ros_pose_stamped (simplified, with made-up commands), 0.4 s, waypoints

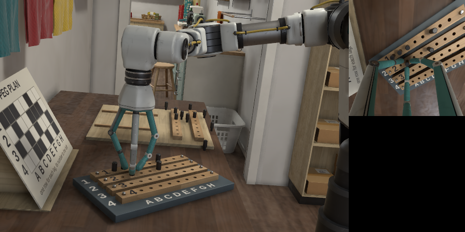R 568 91 55, 0 1 -100, -92 39 0, 21, tips 0 -17 199, 14 8 199, -14 9 200. Base. Camera 471 1026 453, 1 -96 -27, -100 -3 9
pose: {position: {x: 0.5681, y: 0.0905, z: 0.0547}, orientation: {x: -0.553, y: 0.833, z: 0.003, w: 0.001}}
gripper: {position: 0.0206}
thumb: {thumb_x: 0.0000, thumb_y: -0.0168, thumb_z: 0.1993}
index: {index_x: 0.0143, index_y: 0.0084, index_z: 0.1992}
middle: {middle_x: -0.0142, middle_y: 0.0086, middle_z: 0.1996}
base: {forward: 0.0000, left: 0.0000, turn_left: 0.000}

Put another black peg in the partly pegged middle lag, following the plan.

pose: {position: {x: 0.5600, y: 0.0446, z: 0.0836}, orientation: {x: -0.542, y: 0.841, z: 0.001, w: -0.002}}
gripper: {position: 0.0207}
thumb: {thumb_x: 0.0000, thumb_y: -0.0169, thumb_z: 0.1993}
index: {index_x: 0.0141, index_y: 0.0083, index_z: 0.1992}
middle: {middle_x: -0.0143, middle_y: 0.0086, middle_z: 0.1995}
base: {forward: 0.0000, left: 0.0002, turn_left: 0.000}
